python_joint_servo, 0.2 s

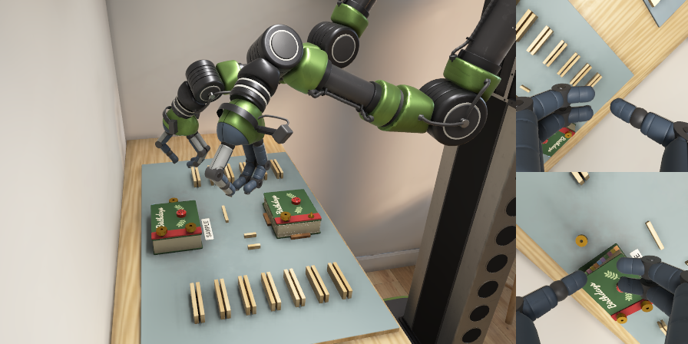R joints -12 28 59 149 60 53, 680 -143 964, 0 0 -100, -85 52 0, 30, tips 0 -24 130, 12 23 130, -12 23 131. L joints -5 14 101 143 78 39, 618 266 1112, 12 18 -98, 75 63 21, 16, tips 0 17 129, 12 -16 131, -12 -16 131. Torso joints 816. Base. Camera 726 867 1484, -21 -85 -48, -97 23 1
right.servo_j([-0.209, 0.485, 1.036, 2.609, 1.042, 0.920])
right.gripper.move(0.030)
right.move_thumb(0.000, -0.024, 0.130)
right.move_index(0.012, 0.023, 0.130)
right.move_middle(-0.012, 0.023, 0.131)
left.servo_j([-0.086, 0.251, 1.762, 2.495, 1.353, 0.687])
left.gripper.move(0.016)
left.move_thumb(0.000, 0.017, 0.129)
left.move_index(0.012, -0.016, 0.131)
left.move_middle(-0.012, -0.016, 0.131)
torso.move(0.816)
base.move(0.000, 0.000, 0.000)

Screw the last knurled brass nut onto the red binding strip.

right.servo_j([-0.151, 0.554, 0.943, 2.675, 0.941, 0.777])
right.gripper.move(0.029)
right.move_index(0.012, 0.022, 0.130)
right.move_middle(-0.012, 0.023, 0.130)
left.servo_j([-0.086, 0.251, 1.763, 2.495, 1.353, 0.686])
left.gripper.move(0.015)
left.move_thumb(0.000, 0.016, 0.129)
left.move_index(0.012, -0.015, 0.130)
left.move_middle(-0.012, -0.016, 0.130)
